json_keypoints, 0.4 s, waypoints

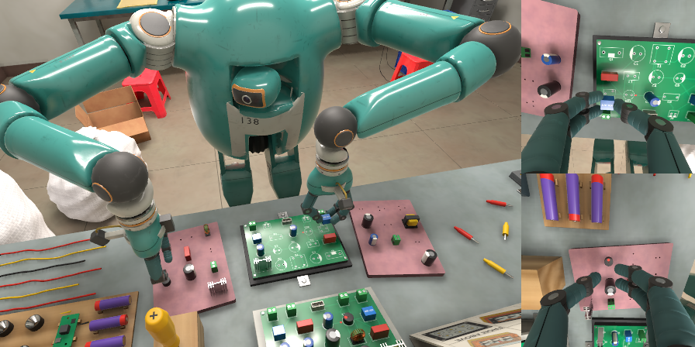R 457 -274 77, -1 -1 -100, -100 -9 1, 19, tips 0 -18 146, 12 17 147, -12 17 147. L 398 76 63, 0 3 -100, -1 -100 -3, 12, tips 0 15 145, 12 -15 146, -12 -15 146. Base. Camera 808 -127 594, -73 11 -67, 19 98 -4
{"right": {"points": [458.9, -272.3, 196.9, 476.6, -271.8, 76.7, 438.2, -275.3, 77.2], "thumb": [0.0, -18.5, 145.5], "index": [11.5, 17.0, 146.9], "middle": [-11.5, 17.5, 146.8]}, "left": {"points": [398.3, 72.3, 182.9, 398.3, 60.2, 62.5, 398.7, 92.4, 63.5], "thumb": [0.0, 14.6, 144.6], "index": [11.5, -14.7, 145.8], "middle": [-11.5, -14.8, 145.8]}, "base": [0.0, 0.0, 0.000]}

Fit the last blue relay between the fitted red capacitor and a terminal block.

{"right": {"points": [458.8, -277.1, 189.6, 477.1, -277.1, 69.4, 438.6, -280.7, 69.8], "thumb": [0.0, -18.3, 145.5], "index": [11.5, 16.7, 146.9], "middle": [-11.5, 17.0, 146.8]}, "left": {"points": [398.2, 70.9, 168.5, 398.3, 64.5, 48.2, 398.6, 84.8, 48.8], "thumb": [0.0, -0.3, 138.2], "index": [11.5, -3.6, 141.5], "middle": [-11.5, -3.6, 141.5]}}
